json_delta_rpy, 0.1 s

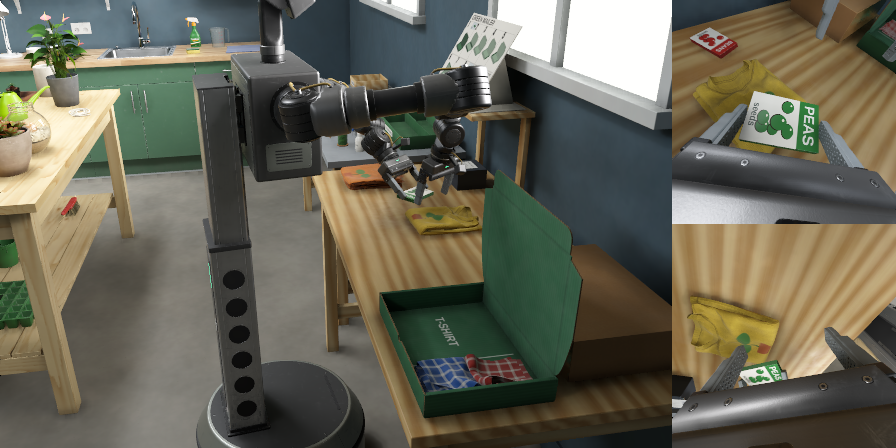R 472 -105 978, -11 21 -97, -90 -44 0, 108. L 482 58 930, 38 -69 -62, -87 -49 0, 98. Base. Camera -238 -1686 1658, 23 88 -41, 96 -27 -2

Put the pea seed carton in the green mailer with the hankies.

{"right": {"position": {"x": 5.9, "y": 5.3, "z": 0.1}}, "left": {"position": {"x": -4.0, "y": -14.2, "z": -1.3}, "rotation": {"roll": 0.0, "pitch": 0.0, "yaw": -0.6}, "grip": 0.85}}
